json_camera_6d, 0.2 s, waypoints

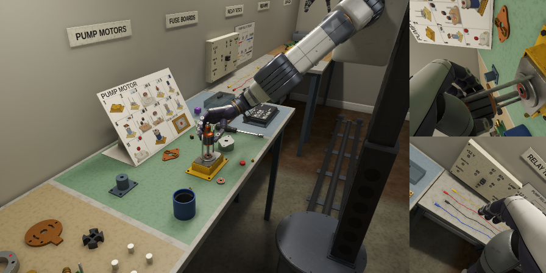R 591 -661 1461, 0 88 48, -86 -25 44, 96, tips 15 -12 123, 21 106 124, 4 106 125, -13 107 122, -28 104 102. L 14 4 1007, -35 82 -46, 91 18 -37, 38, tips 15 -21 124, 21 -74 125, 4 -74 125, -12 -68 122, -27 -69 109. Camera 608, 0 -88 -48
{"right": {"position": [0.591, -0.661, 1.461], "rotation": [-0.507, 0.410, -0.759, -0.862, -0.245, 0.443], "gripper": 0.096, "thumb": [0.015, -0.012, 0.123], "index": [0.021, 0.106, 0.124], "middle": [0.004, 0.106, 0.125], "ring": [-0.013, 0.107, 0.122], "little": [-0.028, 0.104, 0.102]}, "left": {"position": [0.014, 0.004, 1.007], "rotation": [0.217, 0.550, 0.806, 0.912, 0.180, -0.369], "gripper": 0.038, "thumb": [0.015, -0.021, 0.124], "index": [0.021, -0.074, 0.125], "middle": [0.004, -0.074, 0.125], "ring": [-0.012, -0.068, 0.122], "little": [-0.027, -0.069, 0.109]}}

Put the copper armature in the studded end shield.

{"right": {"position": [0.592, -0.662, 1.462], "rotation": [-0.520, 0.406, -0.752, -0.854, -0.252, 0.455], "gripper": 0.096, "thumb": [0.015, -0.012, 0.123], "index": [0.021, 0.106, 0.124], "middle": [0.004, 0.106, 0.125], "ring": [-0.013, 0.107, 0.122], "little": [-0.028, 0.104, 0.102]}, "left": {"position": [0.015, 0.006, 1.008], "rotation": [0.202, 0.542, 0.816, 0.912, 0.199, -0.358], "gripper": 0.024, "thumb": [0.016, -0.065, 0.105], "index": [0.021, -0.048, 0.117], "middle": [0.004, -0.058, 0.120], "ring": [-0.012, -0.061, 0.120], "little": [-0.027, -0.069, 0.109]}}
